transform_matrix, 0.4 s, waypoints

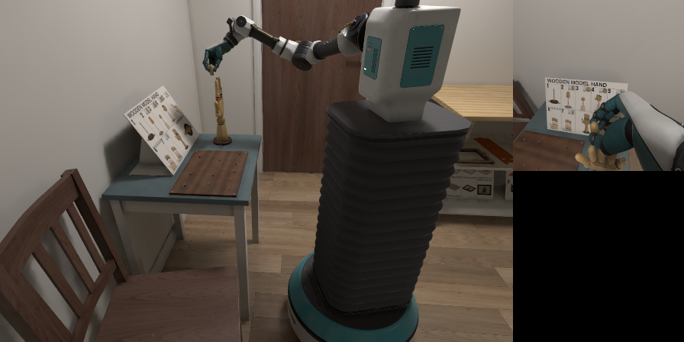R 540 -545 1083, 22 57 -79, 93 -36 0, 9, tips 15 33 124, 24 57 125, 6 57 125, -10 42 56, -22 42 51. Base. Camera 537 874 1366, -11 -86 -50, -99 14 -2
matrix: 0.286 0.934 0.216 0.540 0.740 -0.358 0.570 -0.545 0.609 -0.003 -0.793 1.083; gripper: 0.009; thumb: 0.015 0.033 0.124; index: 0.024 0.057 0.125; middle: 0.006 0.057 0.125; ring: -0.010 0.042 0.056; little: -0.022 0.042 0.051
base: 0.000 0.000 0.000

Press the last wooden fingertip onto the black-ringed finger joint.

matrix: 0.318 0.918 0.236 0.532 0.733 -0.396 0.553 -0.614 0.601 -0.003 -0.799 1.082; gripper: 0.000; thumb: 0.016 0.047 0.120; index: 0.022 0.050 0.123; middle: 0.006 0.051 0.122; little: -0.021 0.042 0.051
base: 0.000 0.000 -0.001
